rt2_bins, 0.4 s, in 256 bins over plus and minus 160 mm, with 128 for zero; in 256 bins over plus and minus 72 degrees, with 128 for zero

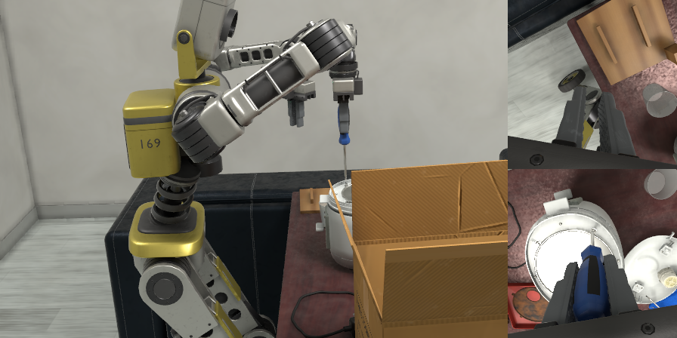R 375 49 322, -1 -4 -100, 14 99 -4, 24. L 290 390 243, -1 0 -100, 69 -73 0, 15. Base. Camera 128 -1618 817, 1 94 -33, 100 -4 -7

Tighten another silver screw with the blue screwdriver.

0 131 127 128 127 127 42 255 128 128 128 128 128 128 221 128 128 128
